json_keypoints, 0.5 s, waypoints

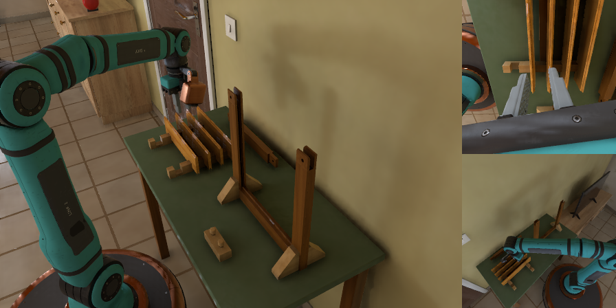R 335 453 911, 1 -1 -100, 80 60 0, 28. Base. Camera 464 -731 1585, 1 80 -60, 100 -6 -5
{"arm": {"points": [333.8, 453.5, 1031.0, 315.4, 438.3, 911.0, 353.8, 466.8, 911.0]}, "base": [0.0, 0.0, 0.000]}

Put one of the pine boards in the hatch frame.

{"arm": {"points": [303.2, 476.0, 993.5, 281.7, 465.4, 873.5, 325.2, 485.2, 873.5]}}
